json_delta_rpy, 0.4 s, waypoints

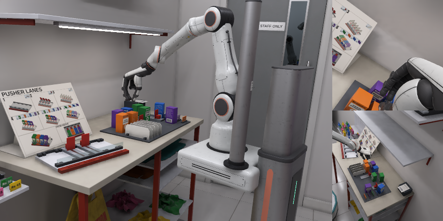R 688 -52 196, 10 3 -99, 99 13 10, 13, tips 21 50 176, 34 84 178, 9 84 178, -14 57 94, -30 55 84. Base. Camera -509 1142 513, 61 -76 -22, -78 -63 5

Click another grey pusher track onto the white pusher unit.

{"arm": {"position": {"x": 20.3, "y": -112.5, "z": -84.7}, "rotation": {"roll": -1.0, "pitch": -0.7, "yaw": 2.8}, "thumb": {"thumb_x": 0.0, "thumb_y": -0.1, "thumb_z": 0.0}, "middle": {"middle_x": 0.0, "middle_y": 0.2, "middle_z": 0.1}, "ring": {"ring_x": -0.1, "ring_y": 0.5, "ring_z": -0.4}, "little": {"little_x": 0.4, "little_y": 0.0, "little_z": -0.1}}}
